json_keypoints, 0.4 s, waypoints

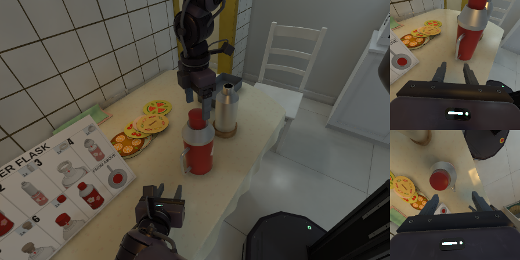R 512 -67 351, -1 0 -100, -69 73 1, 82. L 556 104 174, 12 -87 -47, -99 -14 0, 42. Base. Camera 394 362 689, 21 -69 -70, -97 -25 -4
{"right": {"points": [512.2, -67.2, 470.6, 546.6, -103.7, 350.3, 476.5, -29.7, 350.9]}, "left": {"points": [540.7, 208.9, 230.5, 525.0, 99.8, 173.9, 586.1, 108.4, 174.1]}, "base": [0.0, 0.0, 0.000]}

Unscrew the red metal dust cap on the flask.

{"right": {"points": [512.9, -67.7, 470.4, 547.4, -104.2, 350.1, 477.2, -30.2, 350.8]}, "left": {"points": [541.2, 208.7, 230.1, 525.5, 99.6, 173.6, 586.6, 108.1, 173.7]}, "base": [-1.1, -62.7, 0.042]}
